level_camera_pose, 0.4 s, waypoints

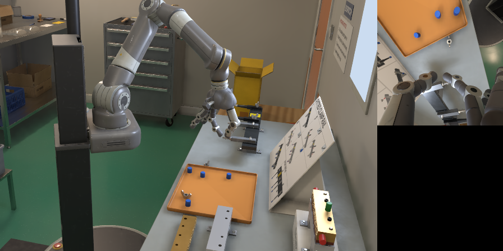R 162 603 1407, 16 99 2, -75 11 66, 12, tips 0 -19 176, 30 125 157, 0 17 178, -30 120 161. Base. Camera 730, 2 38 92, 100 -5 0
R540651602516599502425511566012t500500500i500500500m500500500r500500500 B500500500

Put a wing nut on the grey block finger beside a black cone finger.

R528665594500600500414500551012i500499500m500500499r500505496
